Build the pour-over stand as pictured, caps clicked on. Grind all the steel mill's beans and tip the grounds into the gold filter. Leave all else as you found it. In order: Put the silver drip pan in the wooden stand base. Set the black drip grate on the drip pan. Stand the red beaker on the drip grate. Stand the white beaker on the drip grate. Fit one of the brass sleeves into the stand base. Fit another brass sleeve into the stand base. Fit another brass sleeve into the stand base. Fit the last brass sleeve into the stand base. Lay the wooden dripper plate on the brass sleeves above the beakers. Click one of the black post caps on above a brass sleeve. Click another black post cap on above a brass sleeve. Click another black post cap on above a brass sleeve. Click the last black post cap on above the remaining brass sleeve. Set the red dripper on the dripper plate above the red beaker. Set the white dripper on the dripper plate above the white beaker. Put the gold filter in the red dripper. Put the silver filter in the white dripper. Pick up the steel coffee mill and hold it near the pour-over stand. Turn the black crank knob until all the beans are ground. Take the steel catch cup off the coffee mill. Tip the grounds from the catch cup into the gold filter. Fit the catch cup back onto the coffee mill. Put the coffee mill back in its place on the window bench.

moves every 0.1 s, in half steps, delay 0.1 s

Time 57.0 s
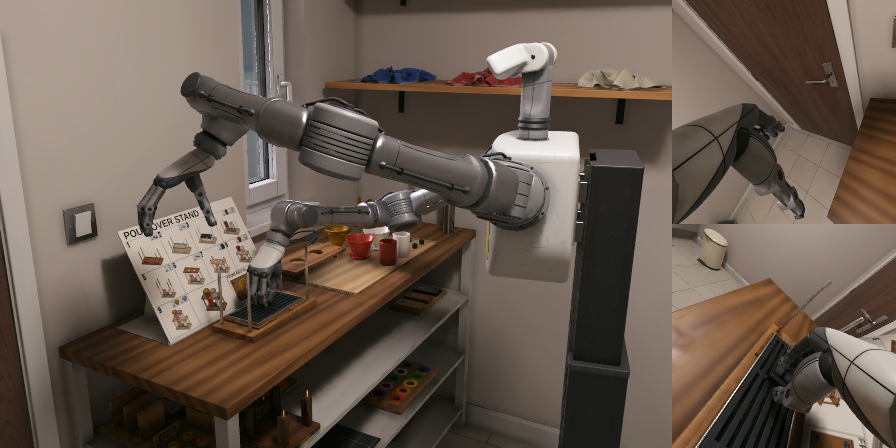C515 R454653644491599504450499413019t516532634i525568634m506567635r489545565e550608698 L424574549500600500591499542104t509510633i525388635m507387635r489387631e502526490

R504470501t500500501i500504501r500498506e493482507
R501440504t500497500i500504500m500506500
R503414509t499495500i500505500m500509500
R510402522t499491500i500507500m500511500
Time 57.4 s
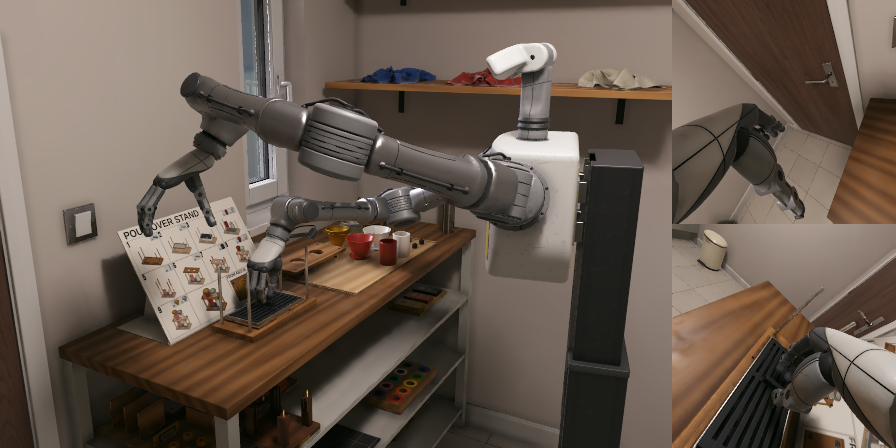C515 R454645644491599504450499413027t515529634i525574635m507570635r489543571e548603701 L424574549501600500591499542104t509510633i525388635m507387635r489387631e502526490

R518400538498500498500t498490500i500509500m500511500
R526412559t498489500i500510500m500511500
R535428575t498489500i500510500m500511500
R546446587498502498500t498490500i500510500m500511500
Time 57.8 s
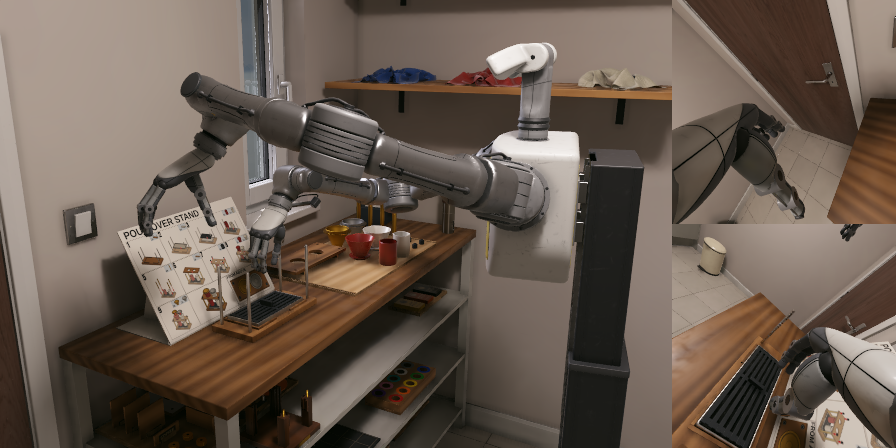C515 R457626653491600504450499414052t513517634i525585635m507585635r489543572e551594711 L424574549501600500591499542104t509510633i525388635m507387635r489387631e502526490

R552462595499502496500m500507500
R558474596
R563482594499500496500
R566488595 L504498501
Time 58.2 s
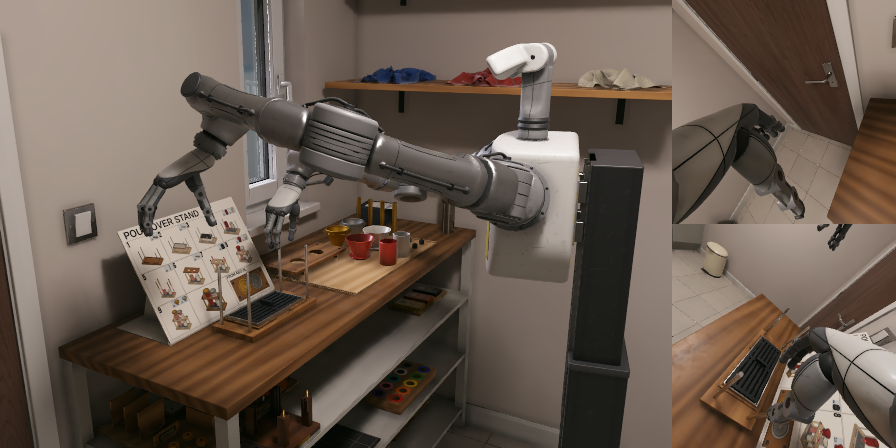C515 R466618670492600503449499414068t512509634i526593635m507593635r489543572e560591720 L424574549501600500591499542104t509510633i525388635m507387635r489387631e502526490

R567492593499500496500
R571496592
R573500590499502496500
R574504588
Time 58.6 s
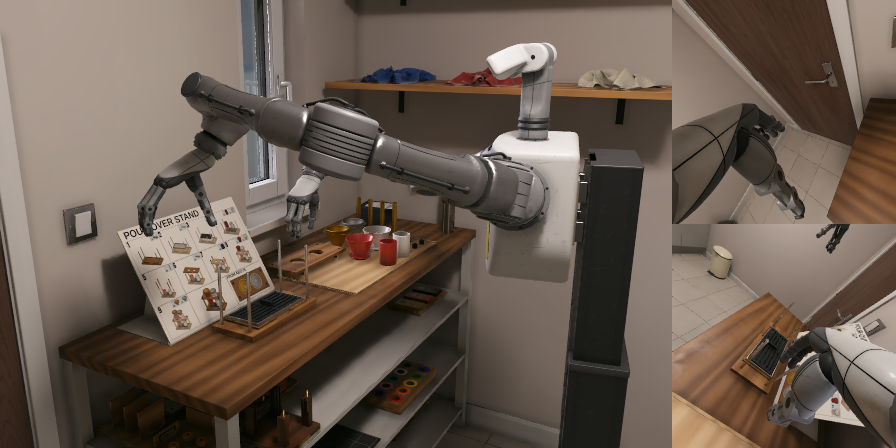C515 R480617689494600503449499414069t512509634i526593635m507594635r489543572e575590731 L425574549501600500591499542104t509510633i525388635m507387635r489387631e502526490

R576506587
R579506583499500496500
R579508581
R579510579499502496500e575478523
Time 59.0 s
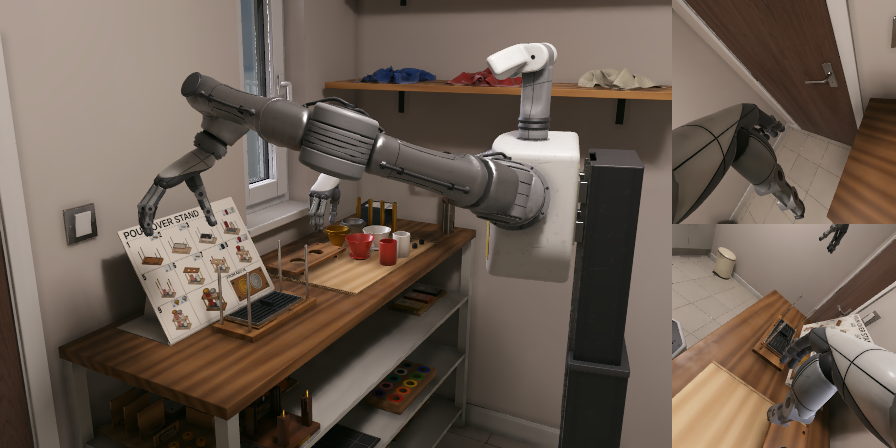C515 R497618709496600502448499414069t512509634i526593635m507594635r489543572e597587740 L425573549500600500591499542104t509510633i525388635m507387635r489387631e502526490

R582512577
R584512574499500496500
R587514570
R585516568
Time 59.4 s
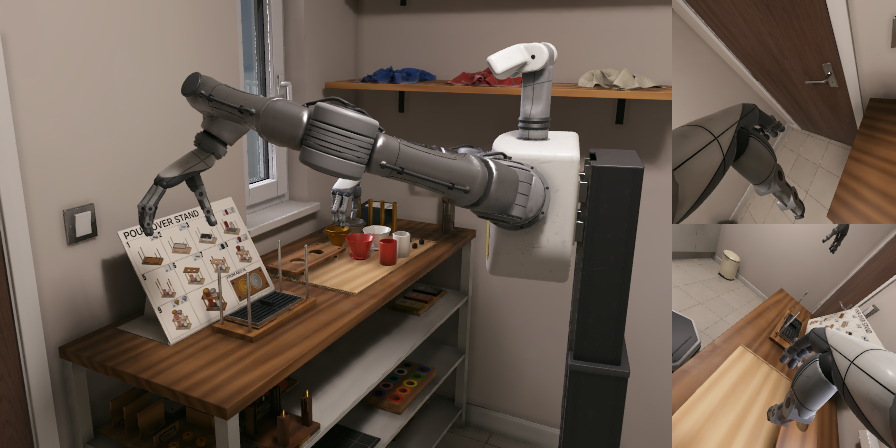C515 R515621725498600501448499415069t512509634i526593635m507594635r489543572e615582744 L425573549500600500591500542104t509510633i525388635m507387635r489387631e502526490

R588520566501502496500
R587526560
R586530552
R574534541498500498500
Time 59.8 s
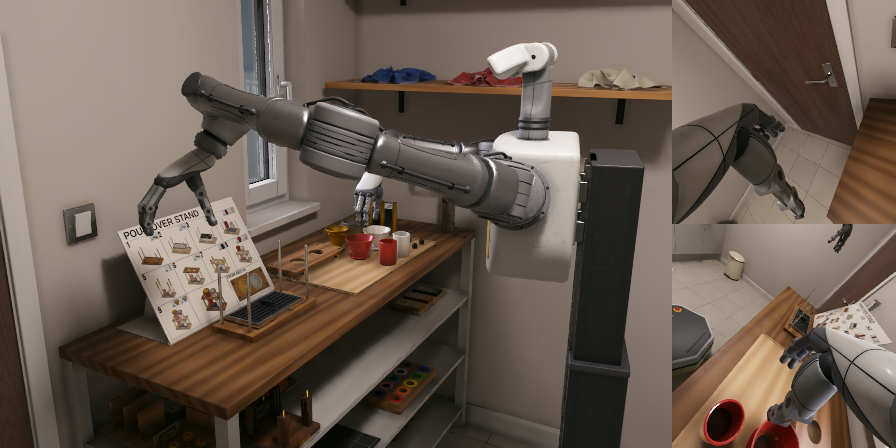C515 R530625737499600501447500415069t512509634i526593635m507594635r489543572e627579744 L425573549500600500591500542104t509510633i525388635m507387635r489387631e502526490

R556538528
R536536514
R517528505
R506516501
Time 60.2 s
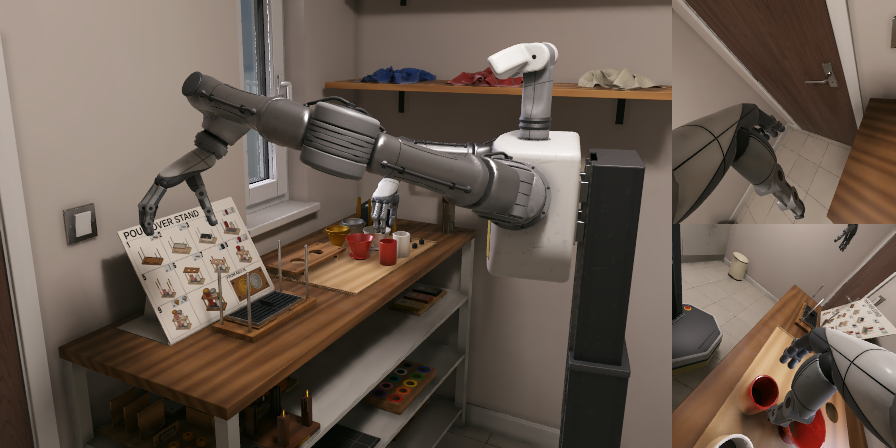C515 R542633744499600500447499415069t512509634i526593635m507594635r489543572e637578743 L425573549500600500591500542104t509510633i525388635m507387635r489387631e502526490

R502508498
hold
R503502496
hold
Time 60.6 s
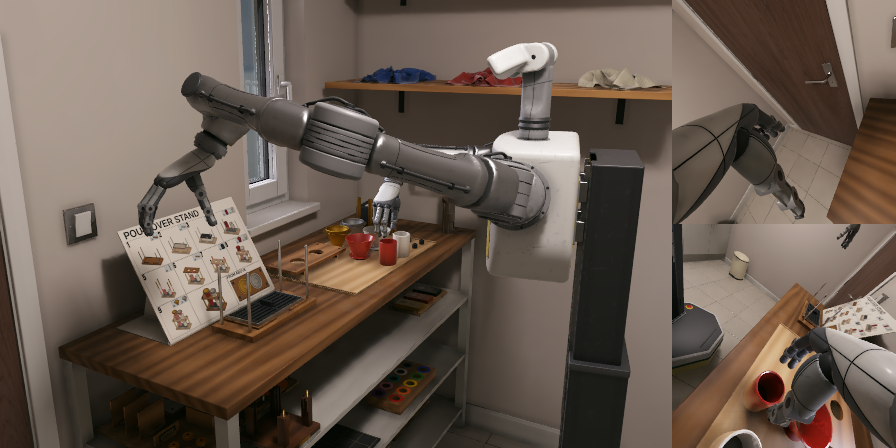C515 R543635745500600500447500415069t512509634i526593635m507594635r489543572e637579743 L425574549500600500591500542104t509510633i525388635m507387635r489387631e502526490

R502502498
hold
hold
hold
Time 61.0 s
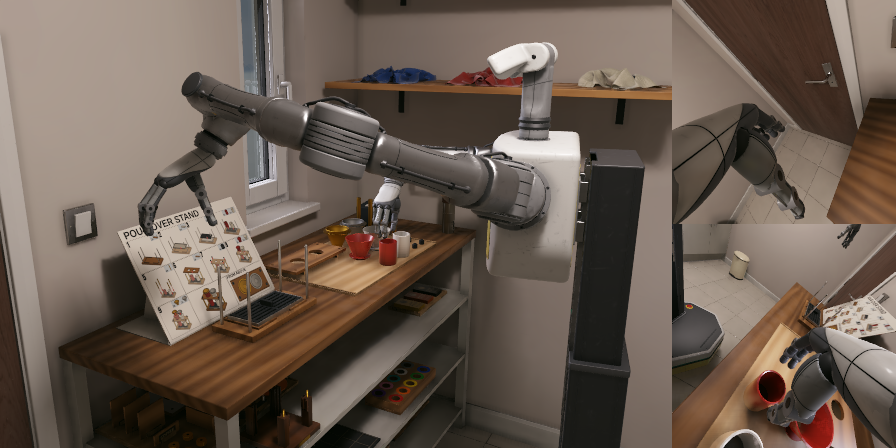C515 R543636745500600500447500415069t512509634i526593635m507594635r489543572e637579743 L425573549500600500591500542104t509510633i525388635m507387635r489387631e502526490

hold
R501498496
R501498494
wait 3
R501516496500500498500
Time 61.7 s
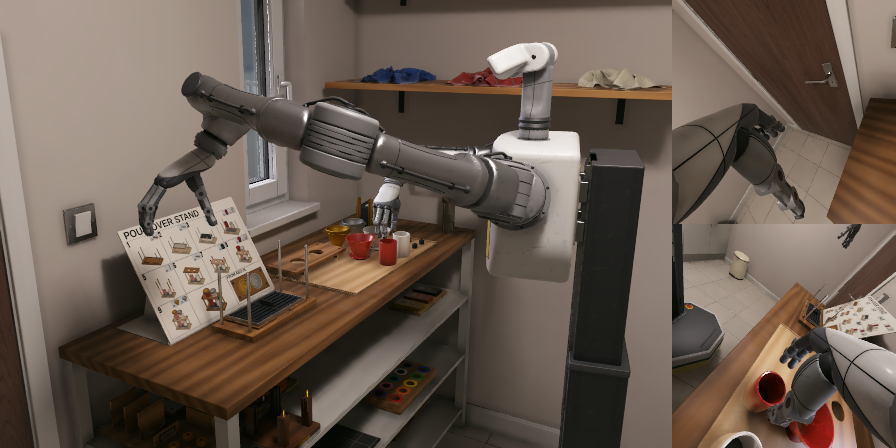C515 R543636744500600500447500415069t512509634i526593635m507594635r489543572e637579743 L425573549500600500591500542104t509510633i525388635m507387635r489387631e502526490

R501534496
R501544496
R502542498
R503534496
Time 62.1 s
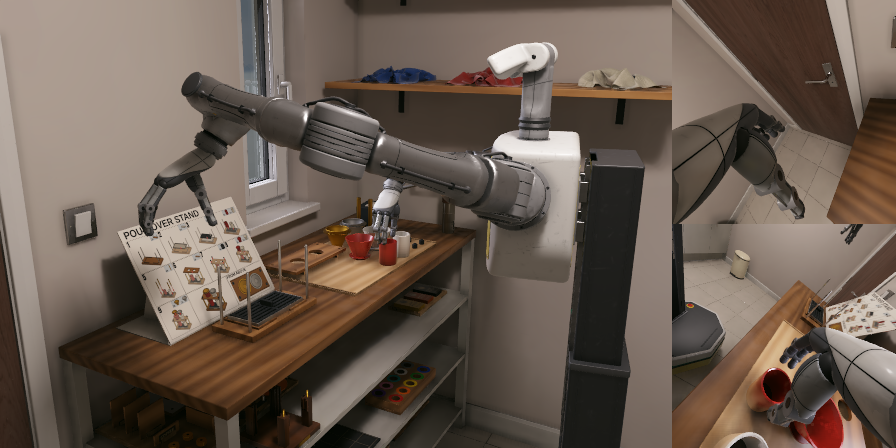C515 R543642744501600500447500415069t512509634i526593635m507594635r489543572e636583742 L425573549500600500591500542104t509510633i525388635m507387635r489387631e502526490

R502520498e494508499
R502506498
hold
hold
